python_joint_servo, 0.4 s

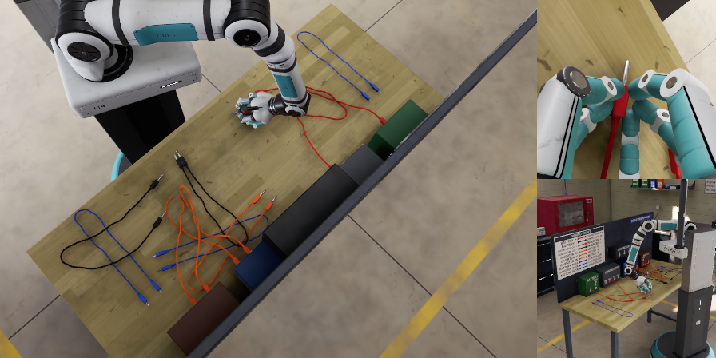R joints -69 77 87 16 60 -66, 122 340 32, -46 -53 -71, -58 79 -22, 17, tips 0 -17 144, 16 -6 144, 8 11 143, -7 17 145, -18 -9 145. Torso joints 932. Base. Camera 759 124 1351, -27 15 -95, 37 93 4
arm.servo_j([-1.210, 1.348, 1.510, 0.284, 1.051, -1.148])
arm.gripper.move(0.017)
arm.move_thumb(0.000, -0.017, 0.144)
arm.move_index(0.016, -0.006, 0.144)
arm.move_middle(0.008, 0.011, 0.143)
arm.move_ring(-0.007, 0.017, 0.145)
arm.move_little(-0.018, -0.009, 0.145)
torso.move(0.932)
base.move(0.000, 0.000, 0.000)

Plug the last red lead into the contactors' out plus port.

arm.gripper.move(0.046)
arm.move_thumb(0.000, -0.031, 0.146)
arm.move_index(0.029, -0.010, 0.146)
arm.move_middle(0.018, 0.025, 0.147)
arm.move_ring(-0.018, 0.025, 0.147)
arm.move_little(-0.030, -0.010, 0.147)
